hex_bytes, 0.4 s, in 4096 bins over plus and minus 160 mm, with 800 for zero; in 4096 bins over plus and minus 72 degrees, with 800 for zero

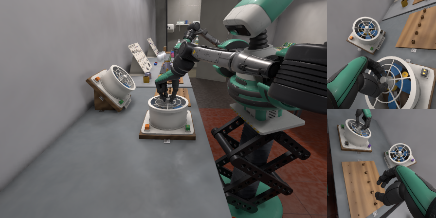R 110 183 1032, -1 100 -1, -76 -2 -65, 17, tips 15 31 125, 24 63 126, 7 63 125, -10 40 66, -21 39 59. L 16 258 635, -1 100 2, 75 2 -66, 13, tips 15 -32 124, 24 -60 125, 6 -61 125, -10 -43 56, -22 -42 51. Camera 1237, -1 43 90, 100 1 0

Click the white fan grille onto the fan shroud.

800800800800800800D308008008008008008008008008008008008008008008007FF802879800800800FFF8087AE7D47FE81B7F67FC8257E5800800800800800800
